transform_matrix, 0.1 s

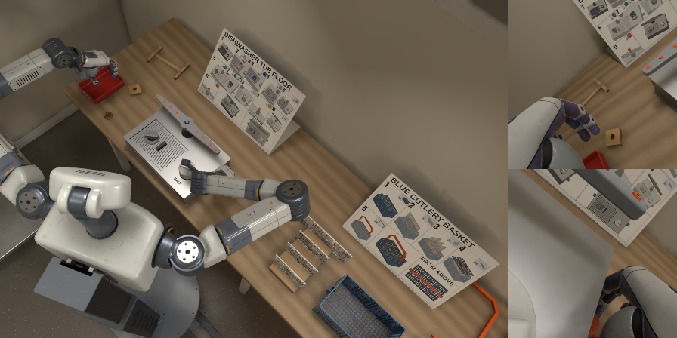R 430 -178 18, 0 0 -100, 91 -42 0, 23, tips 15 27 124, 24 65 125, 7 65 125, -10 40 64, -21 39 57. L 577 329 218, 0 0 -100, -88 47 0, 46, tips 15 -16 124, 24 -78 125, 6 -77 125, -10 -40 66, -21 -39 59. Base. Camera -139 -394 1478, 41 7 -91, 34 -94 8
right matrix: 0.418 0.908 0.001 0.430 0.908 -0.418 -0.003 -0.178 -0.003 0.002 -1.000 0.018; gripper: 0.023; thumb: 0.015 0.027 0.124; index: 0.024 0.065 0.125; middle: 0.007 0.065 0.125; ring: -0.010 0.040 0.064; little: -0.021 0.039 0.057
left matrix: -0.467 -0.884 -0.003 0.577 -0.884 0.467 -0.003 0.329 0.004 0.001 -1.000 0.218; gripper: 0.046; thumb: 0.015 -0.016 0.124; index: 0.024 -0.078 0.125; middle: 0.006 -0.077 0.125; ring: -0.010 -0.040 0.066; little: -0.021 -0.039 0.059
base: 0.000 0.000 0.000

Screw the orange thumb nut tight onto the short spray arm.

right matrix: 0.418 0.909 0.001 0.430 0.909 -0.418 -0.003 -0.178 -0.003 0.002 -1.000 0.022; gripper: 0.008; thumb: 0.016 0.040 0.120; index: 0.023 0.058 0.123; middle: 0.006 0.057 0.123; ring: -0.010 0.040 0.061; little: -0.020 0.040 0.055
left index: 0.024 -0.077 0.125; middle: 0.006 -0.078 0.125
